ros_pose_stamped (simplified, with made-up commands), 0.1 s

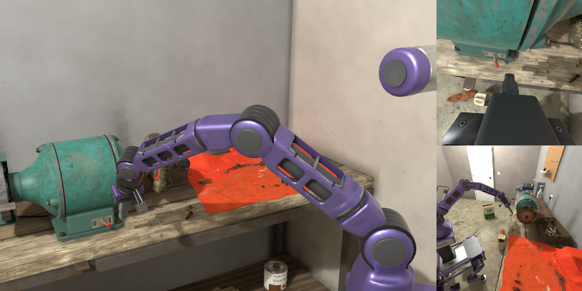R 723 -125 958, 39 -39 -83, -68 -74 3, 0. Camera 110 913 1532, 28 -91 -30, -96 -29 -1
pose: {position: {x: 0.7226, y: -0.1250, z: 0.9575}, orientation: {x: 0.894, y: -0.345, z: 0.263, w: 0.116}}
gripper: {position: 0.0000}

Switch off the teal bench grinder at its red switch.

pose: {position: {x: 0.7415, y: -0.1374, z: 0.9303}, orientation: {x: 0.885, y: -0.357, z: 0.273, w: 0.120}}
